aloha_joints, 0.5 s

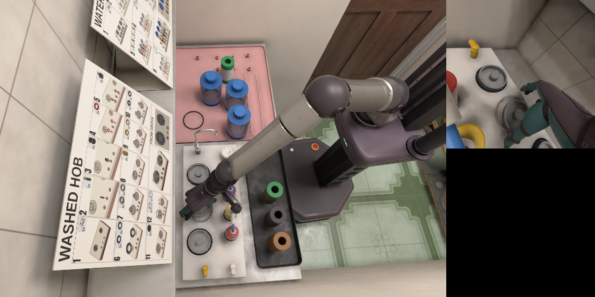R joints -16 60 1 76 16 8 -20, 686 218 880, 0 0 -100, 93 37 0, 96, tips 15 -12 123, 24 106 124, 6 107 125, -10 40 66, -21 39 60. Torso joints 747. Base. Camera 663 402 1881, -8 -37 -92, -99 14 3
[-0.281, 1.046, 0.025, 1.319, 0.282, 0.137, -0.356, 1.00, 0.015, -0.012, 0.123, 0.024, 0.106, 0.124, 0.006, 0.107, 0.125, -0.010, 0.040, 0.066, -0.021, 0.039, 0.060, 0.747, 0.000, 0.000, 0.000]

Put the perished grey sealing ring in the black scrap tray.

[-0.304, 1.101, 0.001, 1.300, 0.297, 0.098, -0.325, 1.00, 0.015, -0.012, 0.122, 0.023, 0.105, 0.125, 0.006, 0.107, 0.125, -0.010, 0.040, 0.066, -0.021, 0.039, 0.060, 0.747, 0.000, 0.000, 0.000]
